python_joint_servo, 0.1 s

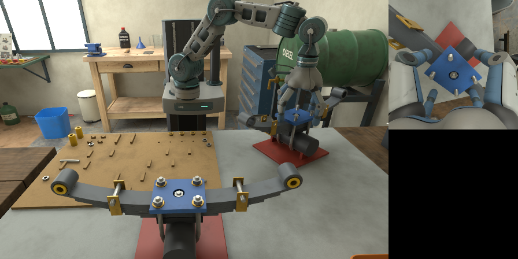R joints -6 -49 32 76 -2 72 -60, 480 391 154, -1 1 -100, -46 89 1, 127, tips 0 -73 157, 73 0 158, 0 73 157, -73 0 157. Torso joints 592. Base. Camera 1216 36 487, -89 1 -46, 2 100 -2
arm.servo_j([-0.105, -0.856, 0.553, 1.325, -0.034, 1.263, -1.055])
arm.gripper.move(0.127)
arm.move_thumb(0.000, -0.073, 0.157)
arm.move_index(0.073, 0.000, 0.158)
arm.move_middle(0.000, 0.073, 0.157)
arm.move_ring(-0.073, 0.000, 0.157)
torso.move(0.592)
base.move(0.000, 0.000, 0.000)

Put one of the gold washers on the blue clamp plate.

arm.servo_j([-0.110, -0.849, 0.546, 1.316, -0.035, 1.280, -1.055])
arm.gripper.move(0.126)
